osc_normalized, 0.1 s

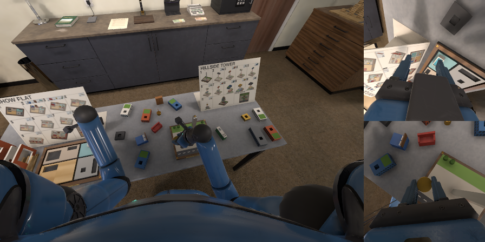R 411 24 110, 31 45 -84, 82 -57 0, 36. L 470 467 129, 26 40 -88, -84 -35 -41, 66. Base. Head 0 56. Camera 101 0 740, 56 0 -83, 0 -100 0

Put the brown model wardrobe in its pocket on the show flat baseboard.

[0.000, 0.000, 0.000, 0.000, 0.000, 0.000, 0.44, 0.052, -0.049, 0.000, -0.032, -0.108, 0.028, -0.40, 0.000, 0.000, 0.000, 0.000, 0.000]
